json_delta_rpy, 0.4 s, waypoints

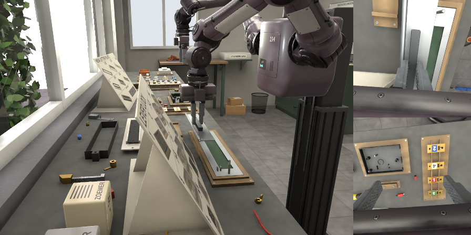R 408 -385 1062, 0 0 -100, 0 100 0, 110. L 430 143 914, 0 0 -100, -100 -1 0, 13. Base. Camera 592 994 1191, -10 -95 -30, -99 11 -1

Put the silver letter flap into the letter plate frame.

{"right": {"position": {"x": -1.2, "y": 2.0, "z": 1.2}, "rotation": {"roll": -0.1, "pitch": -0.1, "yaw": 0.0}}, "left": {"position": {"x": -39.1, "y": 63.5, "z": 1.8}, "rotation": {"roll": -0.2, "pitch": -0.4, "yaw": -0.8}, "grip": 0.06}, "base": {"forward": -0.4, "left": -0.3, "turn_left": 0.0}}
